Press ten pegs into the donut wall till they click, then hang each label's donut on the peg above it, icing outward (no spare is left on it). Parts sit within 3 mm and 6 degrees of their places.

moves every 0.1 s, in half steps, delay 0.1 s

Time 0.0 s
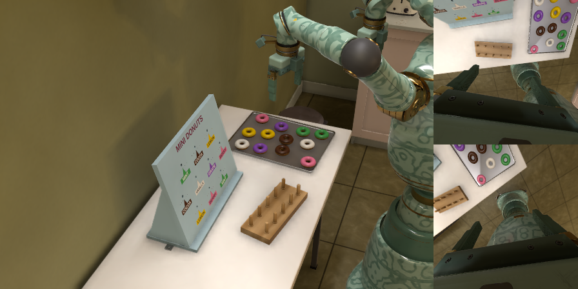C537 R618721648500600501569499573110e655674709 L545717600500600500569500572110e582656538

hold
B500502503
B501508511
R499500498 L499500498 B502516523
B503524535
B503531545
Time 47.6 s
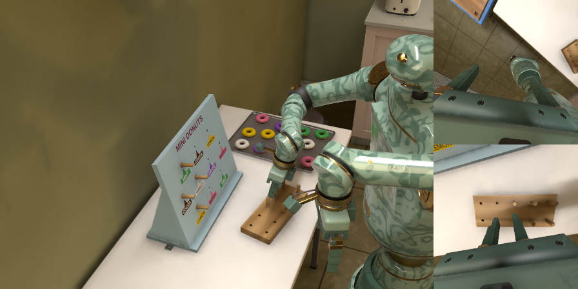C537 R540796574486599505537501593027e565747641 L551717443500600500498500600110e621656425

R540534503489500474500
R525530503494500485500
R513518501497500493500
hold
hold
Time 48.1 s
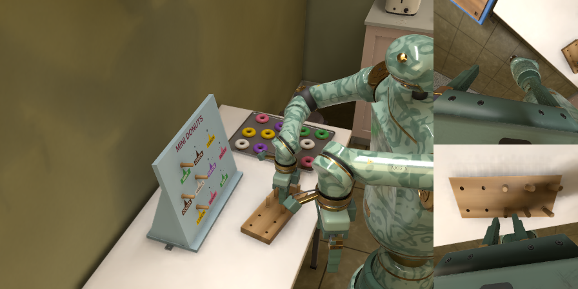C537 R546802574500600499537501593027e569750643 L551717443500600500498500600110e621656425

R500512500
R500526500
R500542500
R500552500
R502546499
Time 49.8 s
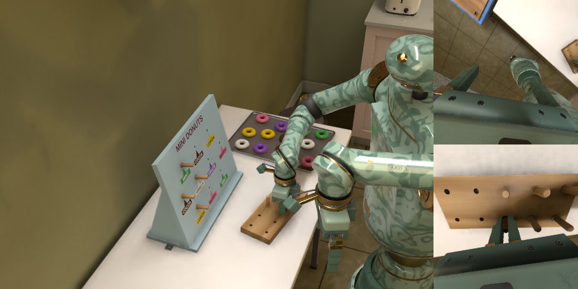C537 R546813574500600500537500593010e573756642 L551717443500600500498500600110e621656425

R484446504505500511500e484478504
R469438509508500520500e479474502
R458448513512500528500e480476498
R450466514515500531500e485486495
R448478515514500533500
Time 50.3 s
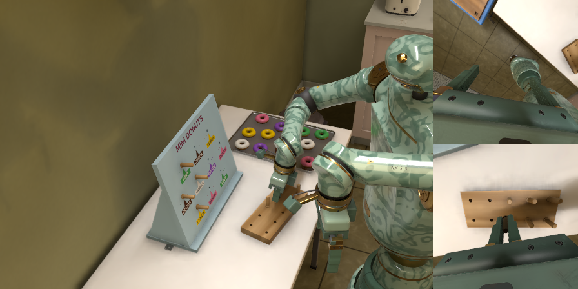C537 R537801576480598508537500593010e568750642 L551717443500600500498500600110e621656425

R448484515514500533500
R450486514514500533500
R447484513515500535500
R449480513515500535500
R451474512514500533500
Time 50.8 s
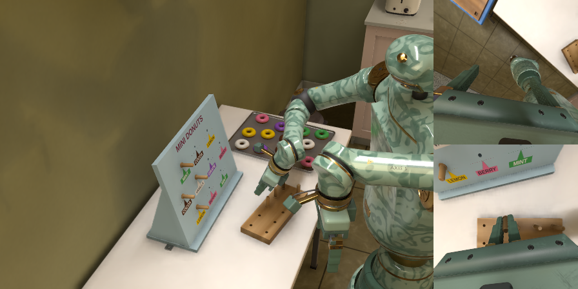C537 R523796580451585520538500593010e567751640 L551717443500600500498500600110e621656425

R449466513514500533500
R449460513513500536500
R450450510513500536500
R452442509514500533500
R451430507514500533500e482480492
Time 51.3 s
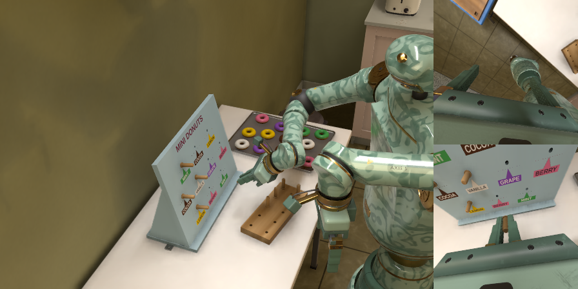C537 R509784583428563529538501593010e565749638 L551717443500600500498500600110e621656425

R451420507514500533500e480474493
R447414507514500533500e480470493
R443412509514500533500e478464494
R433422515513500531500e476456499
R426438520511500526500e478456500
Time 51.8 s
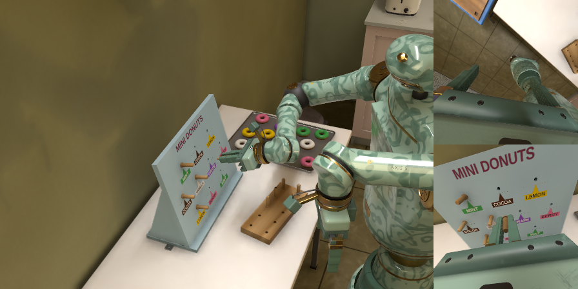C537 R493762585413534536538501593010e559740636 L551717443500600500498500600110e621656425

R437466520506500515500e486464502
R459488515500498506500
R480500508499498503500
hold
hold
